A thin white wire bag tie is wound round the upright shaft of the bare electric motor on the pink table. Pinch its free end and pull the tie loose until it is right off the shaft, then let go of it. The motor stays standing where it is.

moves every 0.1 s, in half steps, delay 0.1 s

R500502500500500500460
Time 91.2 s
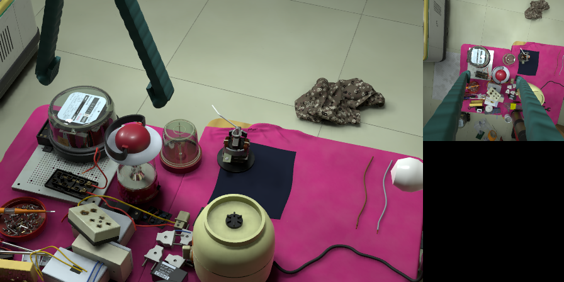C545 R452707486500600500596500472190e372520543

R510504506500494500460
R526508515500484500460
R548512526500478500500
R563514535500478500460
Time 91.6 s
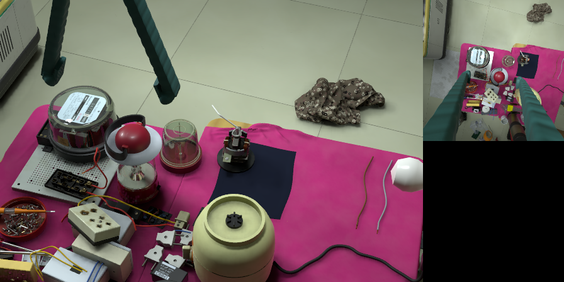C545 R455708489500600500598500479185e373521544

R574516541501478498460
R579518544501476498460
R582518547501476498460
R581518549501476498460
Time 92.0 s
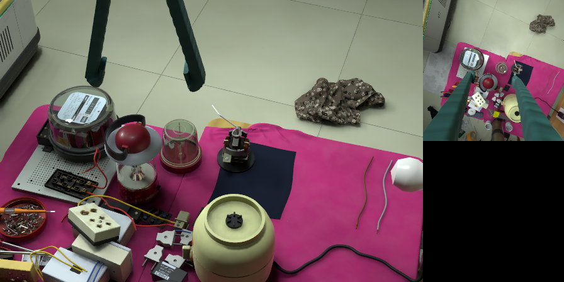C545 R471711497499600499600501496149e383526547

R580522546502478496460
R579526544502478496460
R576536542503476497460
R573542543502476496460
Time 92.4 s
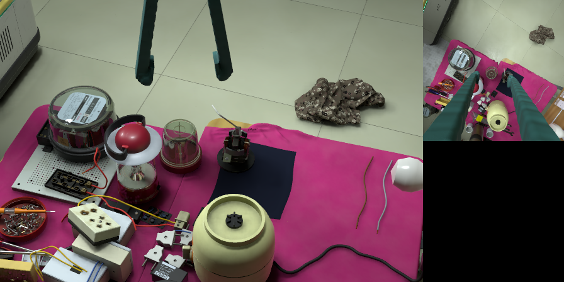C545 R488716507499600499599501513113e395533551

R562550534502476496460
R546554526502478496460
R527552513502482496460
R512540507502488496460
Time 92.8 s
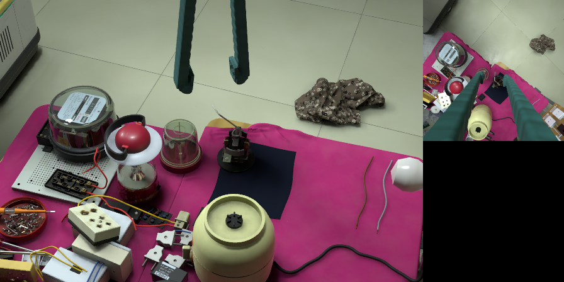C545 R500726514499600500596501529077e406543553

R502524501501494498463
hold
hold
hold
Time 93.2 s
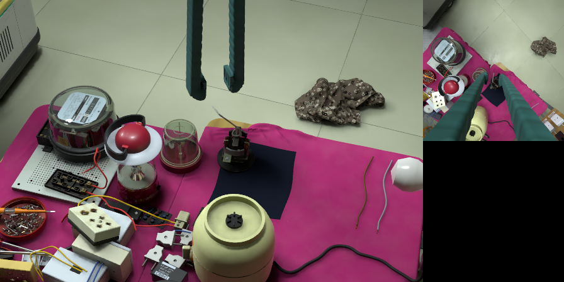C545 R501730515499600500594501533041e408546553

hold
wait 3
R498504499
hold
hold
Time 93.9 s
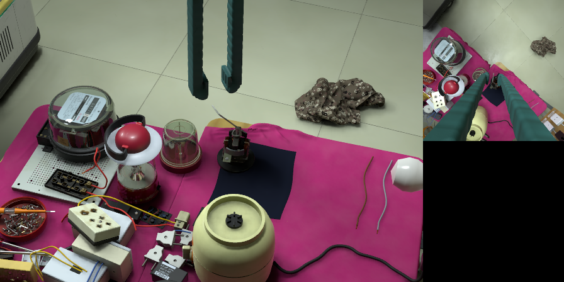C545 R501730515500600500594500533036e408545553

hold
R500524500
R500548500
R498562499
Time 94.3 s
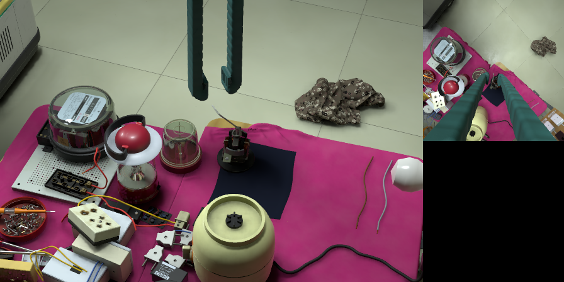C545 R501731515500600500594500533036e409546553

R499556497
R499544497499498497500
R500534500
R500514500
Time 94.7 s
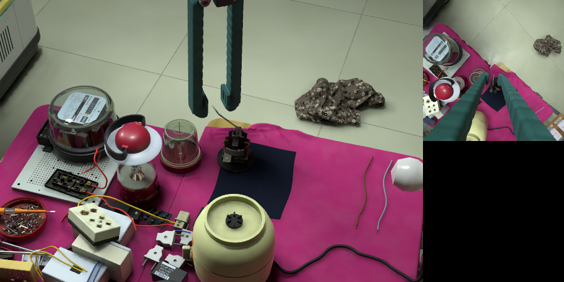C545 R500743514499600500594500533036e413552551

hold
hold
R500502500500500500464
hold
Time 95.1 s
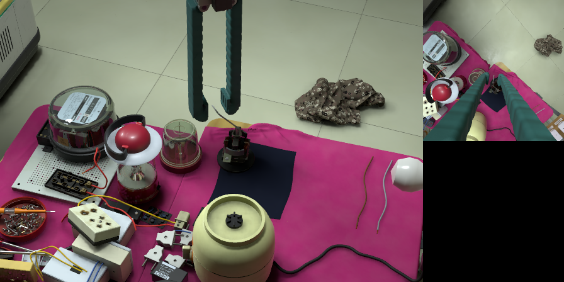C545 R501745514500600500594500534036e413552551

hold
hold
hold
hold
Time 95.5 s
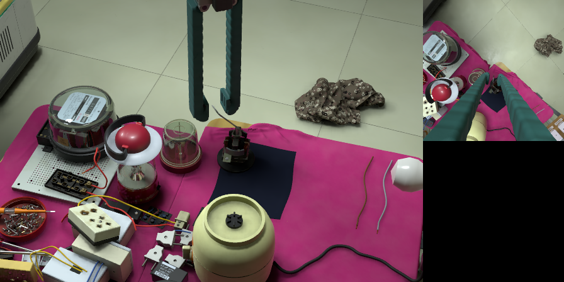C545 R501745515500600500594500534031e414553551

hold
hold
hold
hold
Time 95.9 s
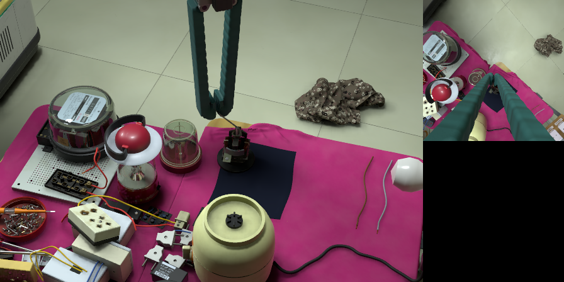C545 R501745515500600500594500534002e414553551

hold
hold
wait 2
R499494497
R499486497
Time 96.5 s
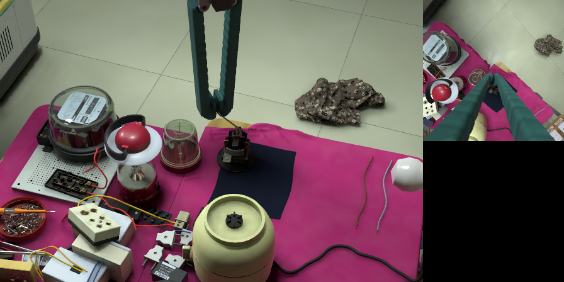C545 R501745515500600500594500534001e414553551

R500482500
R500484500
R500486500
R498488499
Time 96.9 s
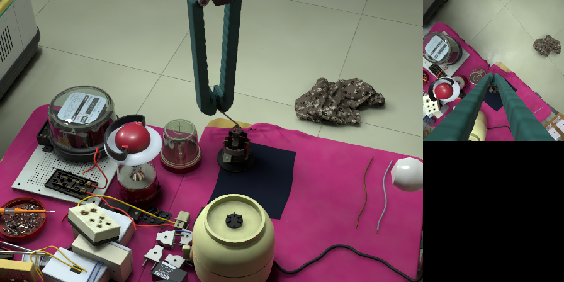C545 R501741514500600500594500534001e412551551

R498488499
R500488500
R500484500
R500480500
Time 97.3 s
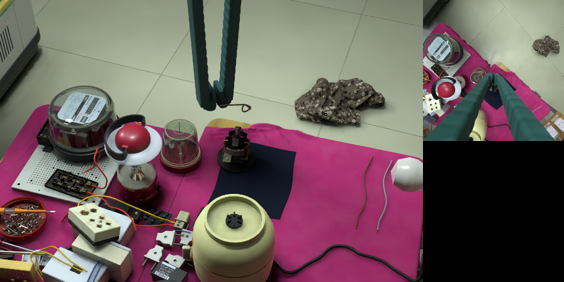C545 R501738514500600500594500534001e411549552

R501470498
R499462497
R498458499
R498464499
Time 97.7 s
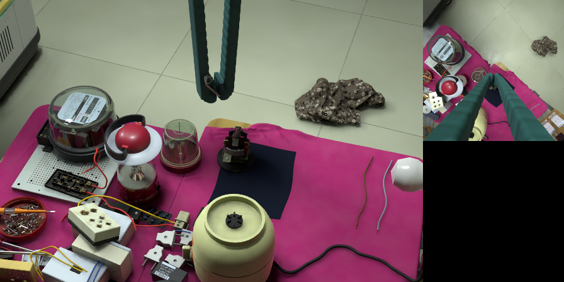C545 R501732514500600500594500534001e408546553

R500480500
hold
hold
hold
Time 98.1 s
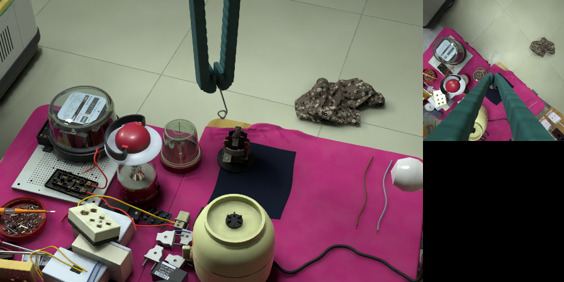C545 R501727514500600500594500534001e407543554

hold
hold
hold
hold
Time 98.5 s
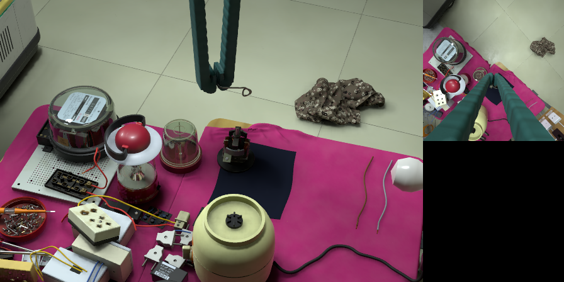C545 R501727514500600500594500534001e407544554

hold
hold
hold
hold
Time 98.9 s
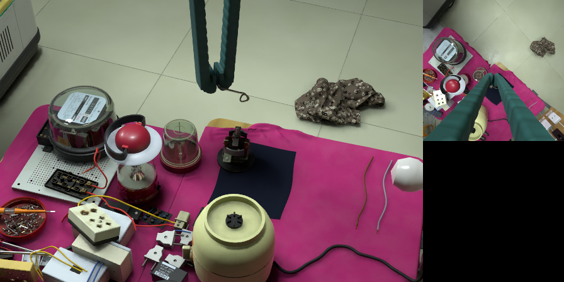C545 R501727514500600500594500534001e407544554

hold
hold
hold
hold
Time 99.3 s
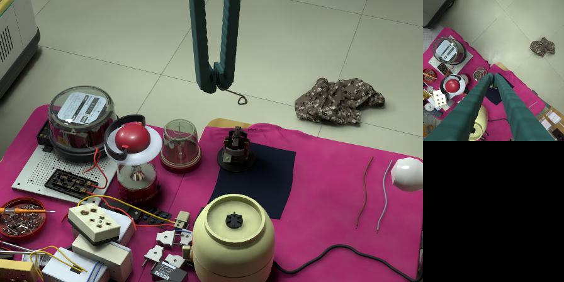C545 R501727514500600500594500534001e407544554

hold
R517502485
R536502472
R554506458
R565508449
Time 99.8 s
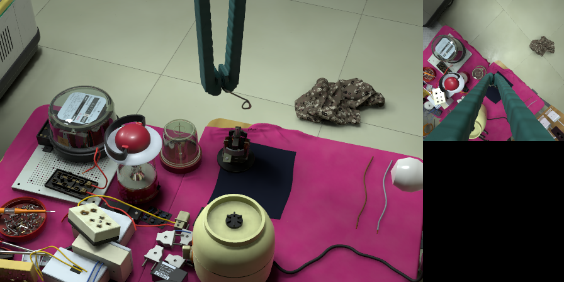C545 R504727512500600500594500534001e409546552

R573508444
R577508441
R577514439
R575524440
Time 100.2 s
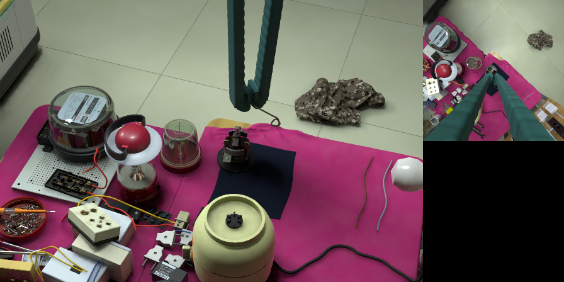C545 R519728501498600501594501534001e418561545

R570542447
R560560454
R544580466
R529592477
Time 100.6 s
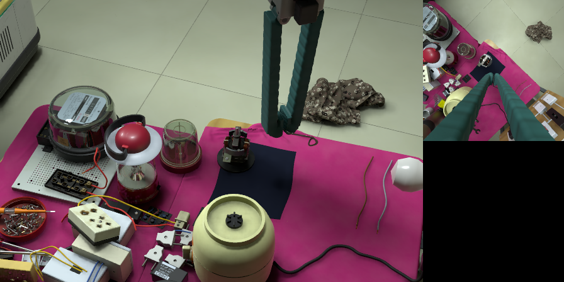C545 R533735489498600501594501534001e427581538

R515596489
R504592495
R501578498
R500564500
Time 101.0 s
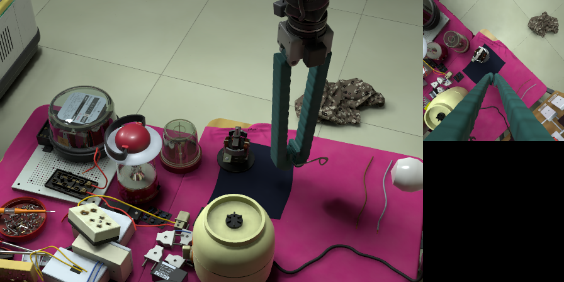C545 R537754486499600500594501534001e433595535

R500544500
R500530500
hold
R500506500
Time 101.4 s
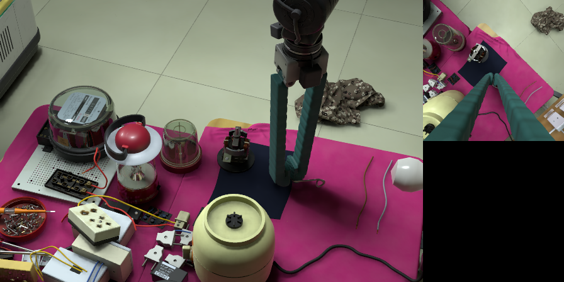C545 R537765486500600500594500534001e434600534

hold
hold
hold
R500500500500500500540
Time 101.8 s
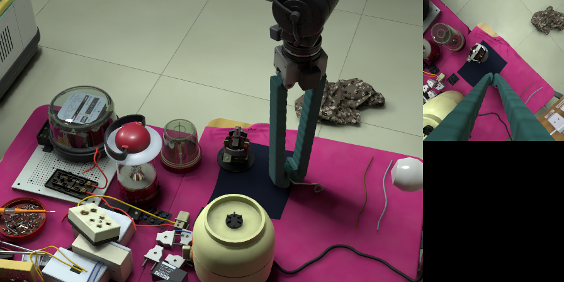C545 R537765486500600500594500534001e435600534

hold
hold
hold
hold
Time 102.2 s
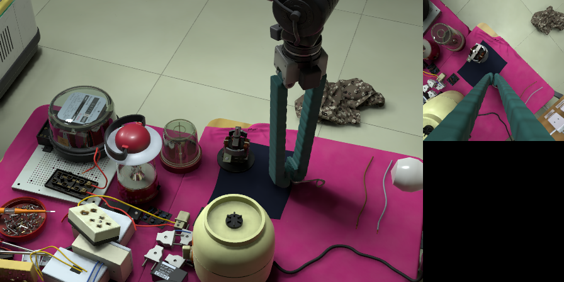C545 R537765486500600500594500534001e435600534

hold
hold
hold
hold
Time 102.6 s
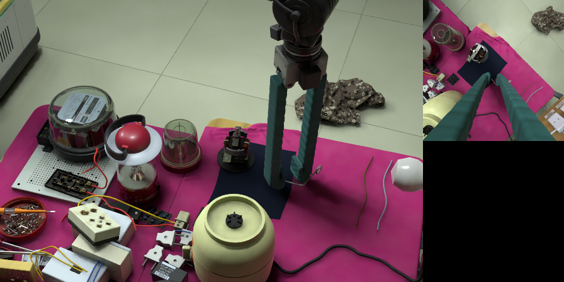C545 R537765486500600500594500534030e435600534

hold
R498496499500500500528
R498478499
R501454498
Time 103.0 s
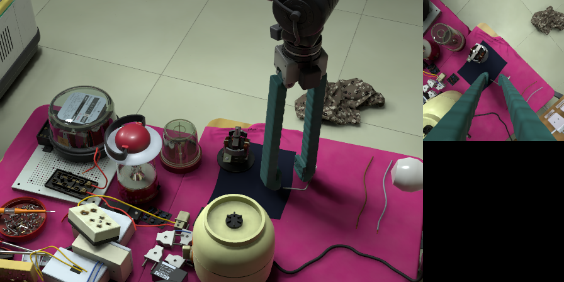C545 R537765486500600500594500534041e435599535

R500428500
R498412499
R500402500
R498408499
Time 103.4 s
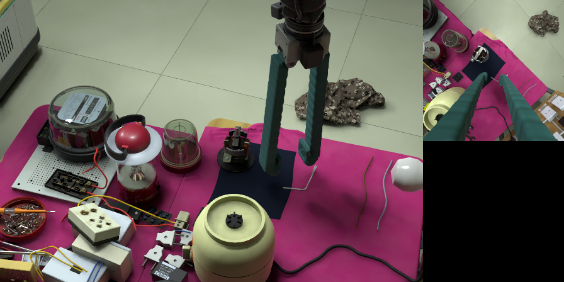C545 R537751486500600499594500534055e432591536

R500420500
R498440499
R500468500
hold
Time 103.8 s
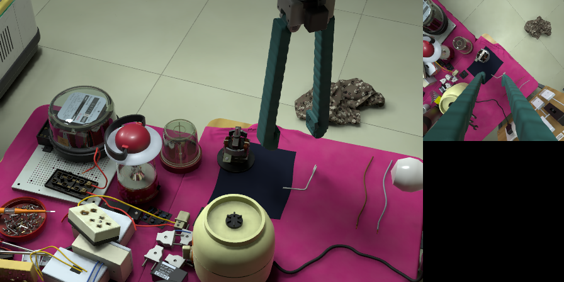C545 R537734486500600499594500534069e428583538

hold
hold
hold
hold
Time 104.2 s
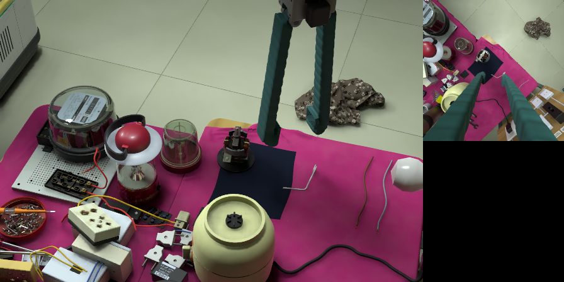C545 R537733486500600500594500534069e428583538

hold
hold
hold
hold
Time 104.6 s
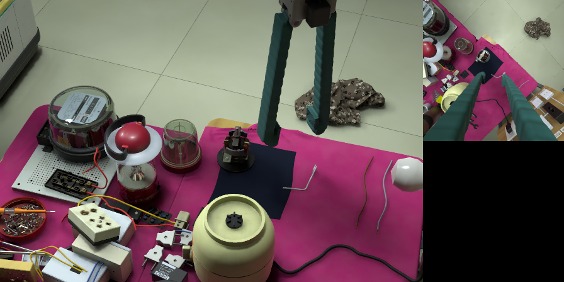C545 R537733486500600500594500534069e428583537

hold
hold
hold
hold
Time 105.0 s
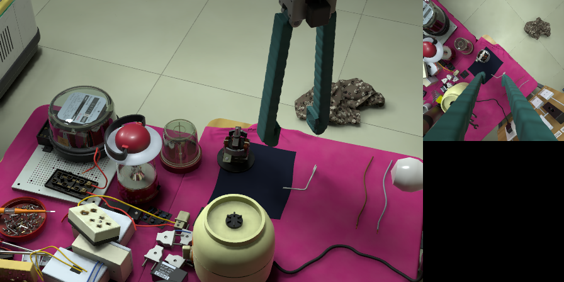C545 R537733486500600500594500534069e428583537

done
